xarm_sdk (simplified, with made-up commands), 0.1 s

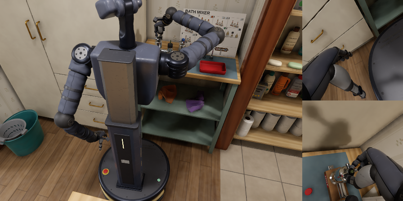R 572 -78 1010, 0 0 -100, 76 65 0, 9, tips 15 28 124, 16 61 126, 7 44 72, -10 40 64, -22 39 58. L 68 242 408, 0 0 -100, -100 0 0, 96, tips 15 12 123, 21 -106 124, 4 -106 125, -13 -107 122, -28 -104 102. Base. Camera -770 -228 1673, 72 10 -68, 16 -99 1
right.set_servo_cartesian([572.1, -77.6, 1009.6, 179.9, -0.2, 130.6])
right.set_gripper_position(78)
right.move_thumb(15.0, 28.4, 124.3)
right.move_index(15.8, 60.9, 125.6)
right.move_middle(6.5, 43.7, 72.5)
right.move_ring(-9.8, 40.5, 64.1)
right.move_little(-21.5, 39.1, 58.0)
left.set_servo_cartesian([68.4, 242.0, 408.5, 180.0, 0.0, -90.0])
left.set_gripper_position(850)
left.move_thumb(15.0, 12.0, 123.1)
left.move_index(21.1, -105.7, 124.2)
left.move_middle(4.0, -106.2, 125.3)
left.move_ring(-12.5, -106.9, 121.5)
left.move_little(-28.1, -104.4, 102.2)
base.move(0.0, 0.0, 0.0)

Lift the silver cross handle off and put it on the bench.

right.set_servo_cartesian([571.9, -77.6, 1009.9, 179.9, -0.2, 130.6])
right.set_gripper_position(0)
right.move_thumb(15.9, 44.5, 119.4)
right.move_index(17.5, 47.6, 120.6)
right.move_middle(6.5, 43.7, 69.6)
right.move_ring(-9.8, 40.5, 61.2)
right.move_little(-20.4, 39.6, 55.3)
left.set_servo_cartesian([68.3, 242.0, 408.5, 180.0, 0.0, -90.0])
base.move(0.3, 0.0, 0.0)
